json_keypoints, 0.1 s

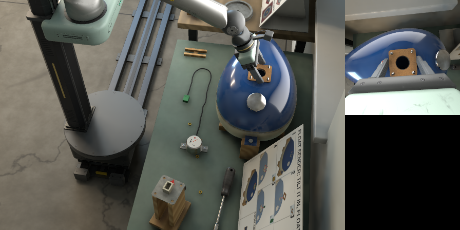R 722 -217 220, 48 0 -88, 0 -100 0, 75. Camera 680 -1315 1399, -14 59 -80, 98 19 -4
{"arm": {"points": [664.4, -217.0, 325.7, 721.5, -169.1, 220.3, 722.0, -264.4, 220.3]}}

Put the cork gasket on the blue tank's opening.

{"arm": {"points": [664.5, -217.1, 325.7, 721.5, -161.7, 220.3, 722.1, -271.9, 220.3]}}
